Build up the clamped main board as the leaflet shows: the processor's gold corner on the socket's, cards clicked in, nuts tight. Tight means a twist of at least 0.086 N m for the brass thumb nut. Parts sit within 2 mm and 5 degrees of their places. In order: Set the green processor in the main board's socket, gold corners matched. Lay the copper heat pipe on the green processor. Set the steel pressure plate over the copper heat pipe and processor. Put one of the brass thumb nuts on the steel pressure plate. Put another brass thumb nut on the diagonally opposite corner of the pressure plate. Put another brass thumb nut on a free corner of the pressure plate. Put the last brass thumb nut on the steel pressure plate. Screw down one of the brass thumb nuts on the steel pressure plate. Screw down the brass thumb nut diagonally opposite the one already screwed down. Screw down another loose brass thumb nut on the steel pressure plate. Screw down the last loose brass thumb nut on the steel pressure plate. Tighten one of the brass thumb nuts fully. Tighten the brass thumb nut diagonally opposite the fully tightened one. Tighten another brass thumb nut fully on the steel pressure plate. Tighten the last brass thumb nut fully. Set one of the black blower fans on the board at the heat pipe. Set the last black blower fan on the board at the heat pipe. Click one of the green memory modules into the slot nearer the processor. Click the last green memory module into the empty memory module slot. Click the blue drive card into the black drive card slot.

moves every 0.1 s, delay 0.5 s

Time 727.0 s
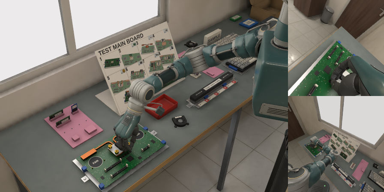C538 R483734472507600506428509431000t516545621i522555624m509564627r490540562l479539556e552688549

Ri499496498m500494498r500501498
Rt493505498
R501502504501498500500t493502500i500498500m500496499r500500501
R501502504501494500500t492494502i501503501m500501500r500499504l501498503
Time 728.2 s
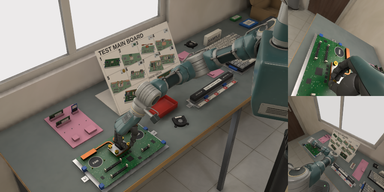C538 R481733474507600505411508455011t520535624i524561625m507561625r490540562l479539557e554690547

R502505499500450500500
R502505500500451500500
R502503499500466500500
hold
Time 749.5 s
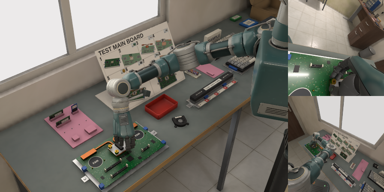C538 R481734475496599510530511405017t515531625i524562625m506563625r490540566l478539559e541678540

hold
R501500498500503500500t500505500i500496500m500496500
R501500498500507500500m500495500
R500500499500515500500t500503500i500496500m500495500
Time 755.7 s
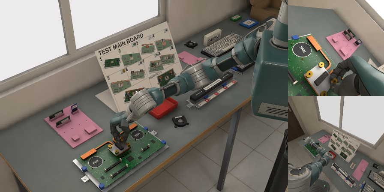C538 R474734482506600496416507554006t514535624i524557624m506556624r490542556l478541552e551697531

R500500500501497500500t502507498i499498499m500499499
R499499500501491500500t499500500i500501500m500501500r500499500
R499496500501475499500t500499500r500499500
R499492500501458499500t500499500i500502500m500502500
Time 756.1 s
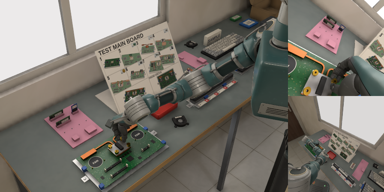C538 R474733482503600494442507581006t513536624i524557624m506556624r490542556l478542551e549697522

R500493499500447500500t500499500i500502500m500502500e507490546
R501496499500442500500t500499499i500503500m500503500
R501499499500441499500i500501500m500502500
R501499498500441499500
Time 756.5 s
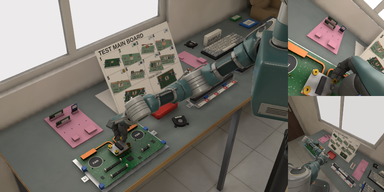C538 R474733482504600495438506578008t513534624i524557624m506557624r490542556l478542551e549697523

R501499498500443500500t501499500i500501500m500501500r500499502l500498504
R501499498499444500500i500502501m500502501r500499506l500499503
R501499498499446500500r500499505l501497504e489477510
R500499498499448500500l501499505
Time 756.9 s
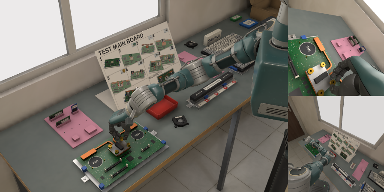C538 R474732482507600500403507521012t513532625i524560624m506560624r490541556l478542551e552694539

R501499499500448500500t501500500i500501500r500500502
R502499498500447500500r500500502e477482482
R502499498500446500500r500500502
R501501499500443500500r500500502
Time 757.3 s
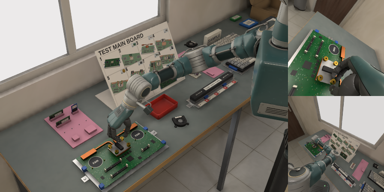C538 R474732483507600507418510444015t514531624i524561625m506561624r490540559l478540554e552687550

R502503499499450499500r500500502
R501504499499471500500
R501505500
R502503500501499500500
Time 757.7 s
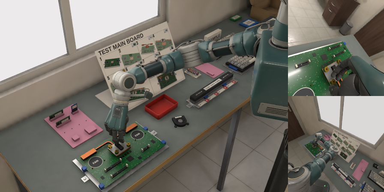C538 R474732483501599511478511403016t515531624i524563625m506562625r490540563l479539559e545679547

hold
hold
R500500499500503500500i500499500m500499500
R500500499500508500500t500504500i500496500m500496500
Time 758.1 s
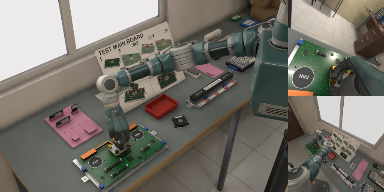C538 R474733483495599509541510410017t515531624i524563625m506562625r490540565l479539559e536674534

R500500499500516501500
R499500499500524501500t500504500i500496500m500496500e510505520
R499500499500537500500t500501500i500501500m500501500
R499500499500547500500t501505498i500499499m500500499r500500499
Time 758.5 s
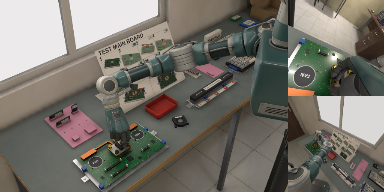C538 R474734483496599510542511410017t515531624i524563625m506562625r490540566l479539559e536674533

R499501499500551500500t502510497i499496499m500498499r500500497l500500498
R499502499500551500500t502513496i499494499m500496499l501500497e521513521
R499501499500550501500i499495498r500500497
R500501499500550501500t502513496i499494498r500500497l501501497
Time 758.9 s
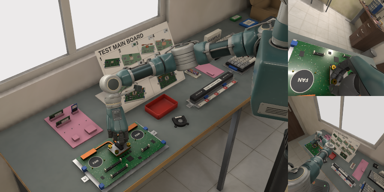C538 R474734483497599510522511403010t515533624i524559625m506558625r490540566l479539559e539676539

R500501499500551501500m500497499
R500501499500553500500r500500497l500500498
R499501499500554500500r500501497l500500498
R499501499500555500500
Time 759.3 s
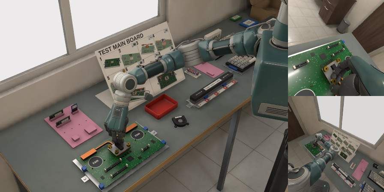C538 R474734483503600509456510411007t515535624i523558625m506556623r490540563l479539557e547680550

R499500500501555501500
R500500500501555501500r500501498l500501498
R500500500501555500500
R500500500501554500500e488505454
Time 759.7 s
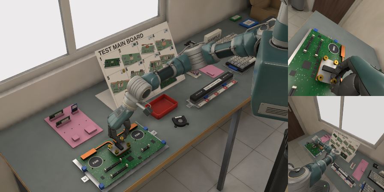C538 R474734483507600504408508463006t514535624i524557625m506556624r490540560l479540554e552686550

R500500500501541500500t504514496i499496499r499501499l500501499
R500500500501521500500
hold
hold
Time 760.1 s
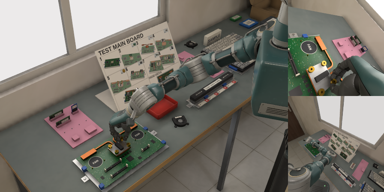C538 R474734483507600497408507538006t514534624i523556625m506555624r490541558l479540552e551693537

R499500500501497500500t504510497i499497499m500498499r500501500
R499500500501491500500t501503499i500499500m500499500r500501500
R499496499500475500500t500499500i500501500m500501500r500499500
R499493499500458500500t500499500i500502500m500502500r500499500e506493537
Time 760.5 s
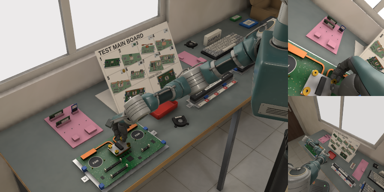C538 R474733483504600494442507581006t513534624i523556625m506556624r490542556l478542551e547695524

R500494498500447500500t500499500i500502500m500502500e508489545
R501496499500443500500t500499500i500503500m500503500e508486545
R501499498500441500500e508484540
R501499498500441500500i500503500m500503500r500499502l500499502
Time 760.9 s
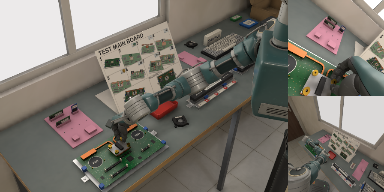C538 R474733483504600495438506578007t513533624i523556625m506556624r490543556l478542551e548695525

R501499498500443500500t501500500m500502501r500499506l500499503
R501499498500446500500i500502501m500502501r500499505l501498506
R501499497499448500500t501500500m500502501l501500504e490478509
R501499498499450500500t501500500i500501500r500500502l500500502
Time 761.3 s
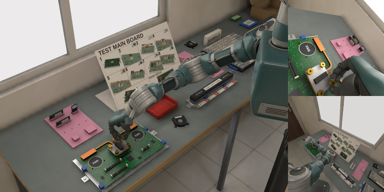C538 R474732483508600500403508522012t513531624i523558625m507558624r490542556l478542551e550691541

R501498499499450500500r500500502l500500502
R502499498500449500500r500500502
R502499498500449500500r500500502e478487475
R501500498500446500500r500500502l500500501
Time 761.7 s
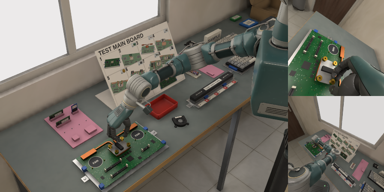C538 R474732483507600507417509445016t514531624i523562625m507561625r490540561l478540554e551684551

R501502499500446500500r500500502
R502504498500464500500r500500502l501500501
R502505499500486500500
hold
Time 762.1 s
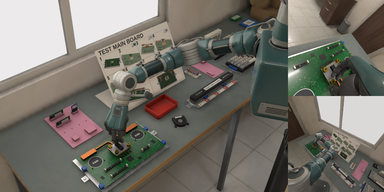C538 R474732483501599510474510404017t515531624i523562625m507562625r490540563l478540557e545677548

R501501500l500499501
hold
hold
R501500499500503500500t500503500i500498500m500497500
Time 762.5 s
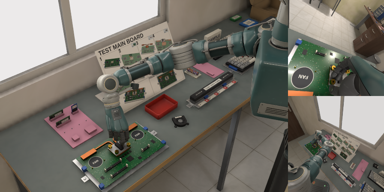C538 R474733482495599510540511409017t515531624i523562625m507563625r490540565l478540559e536673535

R501500499500507500500t500505500i500496500m500495500
R501500499500515500500t500505500i500496500m500495500
R501500499500524500500t500501500i500496500m500496500e510504520
R500500499500537500500t501504499i500500499m500500499
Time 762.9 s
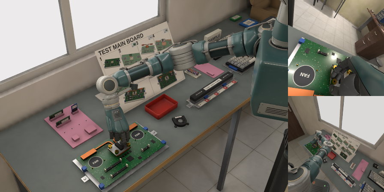C538 R474734483495599510542511410017t515531624i523562625m507563625r490540566l479539560e536673534

R500501499501547500500t502509497i500498499m499498499r500500498l500501498
R499501499500551500500t502515495i499496498m499496498r500500497l501500497
R499502499500551501500t502515495l501501497
R499502499500549501500i499496499m499495498r500500497l501501497e516510515
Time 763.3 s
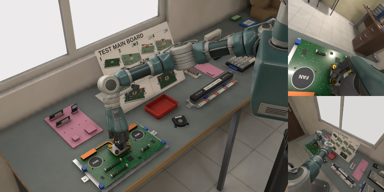C538 R474734483496599510532510406011t515533625i523559625m507558625r490540566l479539560e537674537

R499502499500548500500r500500497
R499501499500549500500i499495499r500500497l500500498
R499501499501550500500r500500497l500500498
R499500499501552501500
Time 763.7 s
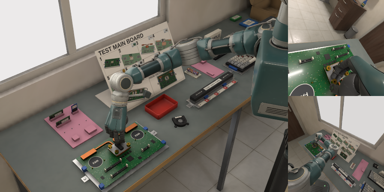C538 R474734483502599510472510405007t514535624i523557624m506557624r490540564l479539558e545677549

R499500500501553501500i499495498m500497499r500501497l500501498
R499501500501554501500
R499501500501555500500
R500500501501555500500i500497499r500501499l500501498e489511459
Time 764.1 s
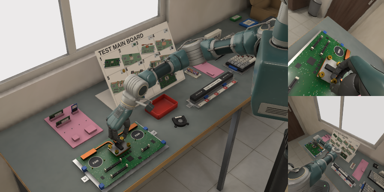C538 R474734483507600506417509445006t514535624i523557625m505556624r490540561l479540555e550681553

R500500501501555500500
R501501501501545500500
R501500500501525500500r499501499
hold
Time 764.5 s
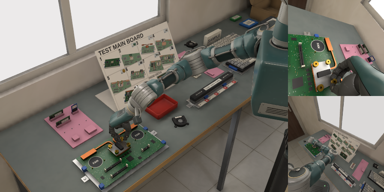C538 R474734483508600499401508515007t514534624i523556624m505556624r490541558l478541553e550689544

hold
R500501501501497500500t502511497
R500500501501491500500t501504499i500499500m500498500
R500496500501475499500t500499500i500501500m500501500e502494523
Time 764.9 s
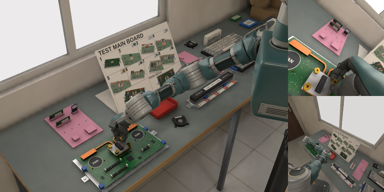C538 R474733482504600494437507577006t514535624i524556624m505557625r490542557l478542551e546693527

R499493500500458499500i500501500m500502500e505489537
R499494499500447500500t500499500i500502500m500503500e508487544
R501496499500443500500t500499499i500503500m500503500e510486543
R502499498500441500500e509484539
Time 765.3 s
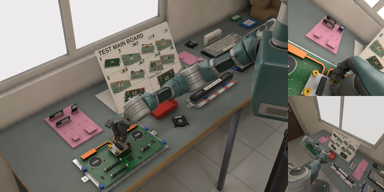C538 R474733482503600494441507581007t514535624i524556624m505557625r490542556l478542551e546693525

R501499498500441500500
R501499498500444500500t500499500i500502500m500502500r500500503l500498504
R501499498500448500500t501500501i500502501r500499504l500499503e495476517
R501499498499451500500i500502501r500500505l501498506
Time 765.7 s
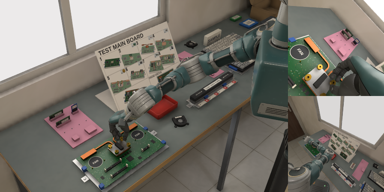C538 R473732483507600498409507541011t514532625i524557624m505559625r490542556l478542551e548690538

R500499499499452500500i500502501r500500504l501500503
R501500498499452500500m501501500r500500503l500500503
R501499498500451500500r500500502l500500502
R501499498500449500500r500500502
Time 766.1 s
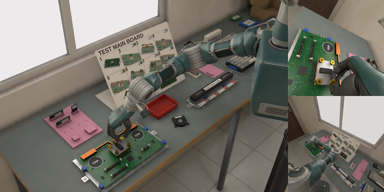C538 R474732483508600505408509462014t514531624i524560624m506561625r490542557l478541551e550682551

R502500498500446500500e476488466
R502502499500444500500m500500501r500499501l501500501
R502503499500460500500r500499501
R502505498
